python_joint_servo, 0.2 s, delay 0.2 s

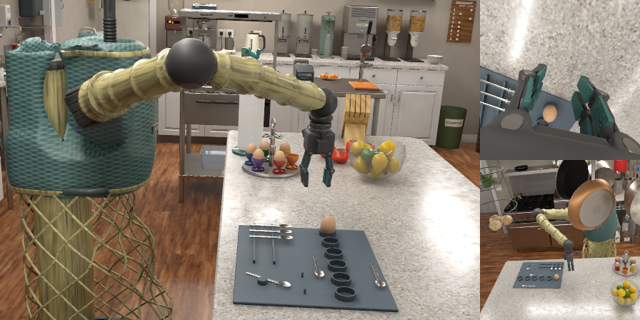R joints 118 41 57 103 -71 -73 -52, 748 -193 127, -1 1 -100, 97 26 0, 54. Torso joints 687. Base. Camera 750 -1898 665, -13 95 -28, 99 15 4
arm.servo_j([2.062, 0.718, 0.989, 1.796, -1.247, -1.266, -0.913])
arm.gripper.move(0.054)
torso.move(0.687)
base.move(0.000, 0.000, 0.000)

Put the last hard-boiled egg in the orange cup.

arm.servo_j([2.055, 0.812, 0.969, 1.697, -1.262, -1.311, -1.100])
arm.gripper.move(0.060)
